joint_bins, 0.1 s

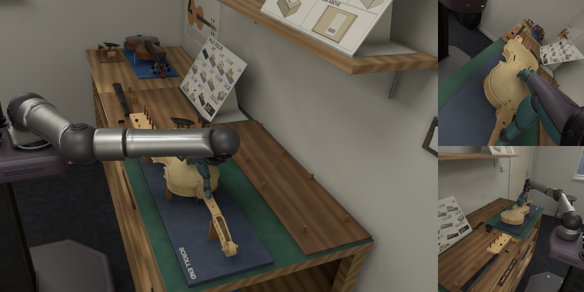R joints 68 82 90 45 -47 108 -104, 500 -334 102, 0 3 -100, -1 100 3, 96, tips 15 -36 106, 21 129 107, 4 130 108, -13 131 104, -31 125 83. Torso joints 626. Base. Camera 169 -1175 775, 36 78 -52, 92 -37 8

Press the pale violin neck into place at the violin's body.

129 128 128 131 126 126 128 255 128 128 128 128 128 128 128 128 128 128 128 128 128 128 128 128 128 128 128
